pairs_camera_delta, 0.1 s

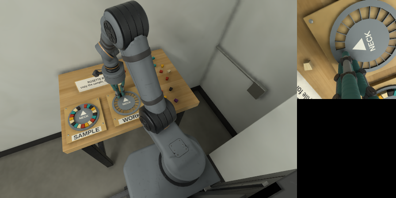R -160 -27 802, 0 57 82, 65 63 -43, 17. Base. Head -22 56. Camera 681, 0 -56 -83

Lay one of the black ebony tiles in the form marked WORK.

position x=+0 y=+1 z=+1 grip=+15 | base forward=+0 left=+0 turn_left=+0.0 | head pan=+0.1 tilt=-0.2
